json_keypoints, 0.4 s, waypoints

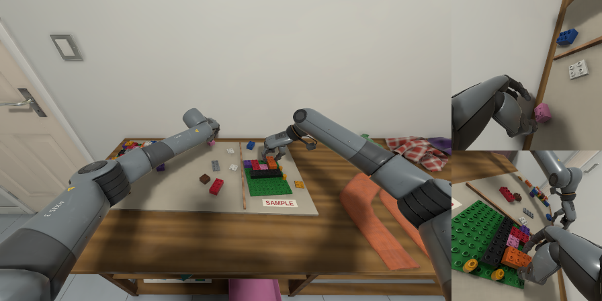R 675 -166 55, 12 1 -99, 12 99 2, 15, tips 17 24 124, 25 67 125, 6 45 63, -13 42 57. L 828 119 64, 36 21 -91, -80 58 -18, 26, tips 16 -17 124, 26 -76 124, 6 -44 75, -13 -40 66. Base. Head 3 38. Camera 137 4 505, 79 4 -61, 5 -100 0
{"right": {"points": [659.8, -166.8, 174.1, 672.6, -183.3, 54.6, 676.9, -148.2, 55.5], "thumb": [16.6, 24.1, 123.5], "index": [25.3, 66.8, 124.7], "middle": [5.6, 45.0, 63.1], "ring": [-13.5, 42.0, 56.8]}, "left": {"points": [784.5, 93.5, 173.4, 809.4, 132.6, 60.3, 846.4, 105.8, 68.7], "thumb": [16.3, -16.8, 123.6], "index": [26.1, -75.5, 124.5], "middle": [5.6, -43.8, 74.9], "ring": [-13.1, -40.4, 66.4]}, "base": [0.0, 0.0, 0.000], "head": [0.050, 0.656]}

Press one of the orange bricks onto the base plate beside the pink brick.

{"right": {"points": [655.4, -161.9, 169.2, 668.1, -172.1, 49.9, 670.6, -151.8, 50.2], "thumb": [17.6, 32.2, 121.6], "index": [24.3, 59.0, 122.8], "middle": [5.6, 45.1, 63.2], "ring": [-13.4, 42.1, 56.7]}, "left": {"points": [784.5, 93.6, 173.5, 809.5, 132.6, 60.4, 846.3, 106.0, 68.8], "thumb": [16.4, -16.9, 123.6], "index": [25.7, -75.6, 124.4], "middle": [5.6, -43.8, 75.0], "ring": [-13.3, -40.3, 66.2]}}
